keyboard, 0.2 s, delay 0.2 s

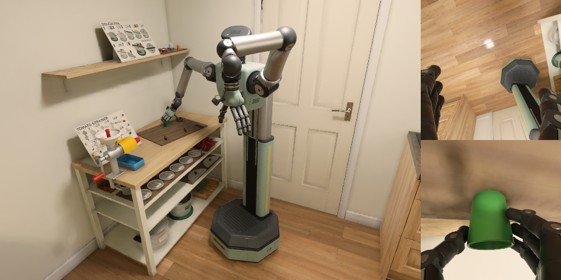R -437 821 2229, -53 79 31, -49 1 -87, 52, tips 0 -36 145, 23 28 146, 0 33 147, -23 29 146. L 70 397 991, 0 100 0, -58 0 82, 126, tips 0 76 145, 23 -74 147, 0 -74 147, -23 -74 147. Base. Camera 886, -2 42 91, 100 5 0

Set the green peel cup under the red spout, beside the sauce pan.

R> r10 s1 x14
